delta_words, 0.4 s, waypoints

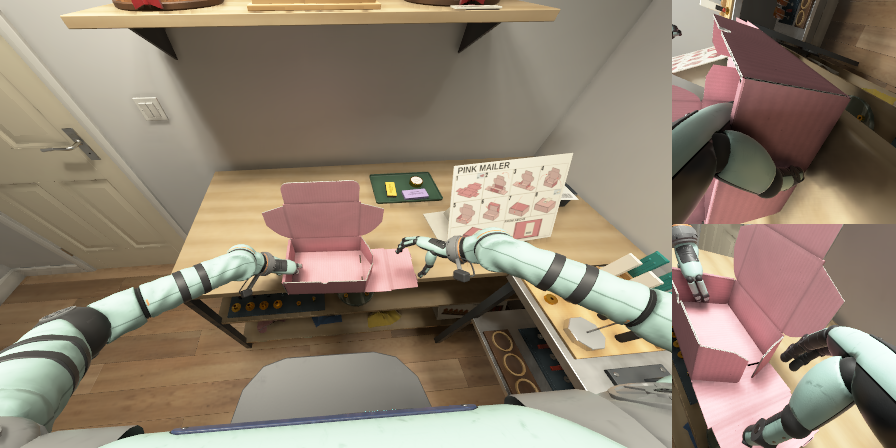R 200 531 312, -35 93 -8, -56 -13 82, 70, tips 12 -2 104, 18 81 105, 3 81 105. L -148 658 355, -3 91 42, -100 -1 -5, 5, tips 12 -31 104, 18 -48 104, 3 -49 104. Base. Head -4 49. Camera 678, 0 77 64, 100 0 0

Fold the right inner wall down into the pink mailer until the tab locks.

R down 8 away 1 tipaway 7 cw 8 open 6t500497500i500502500m500503500 L down 3 away 1 tipaway 1 close 5t503487496i499506498m500502499 B500500500 E501500
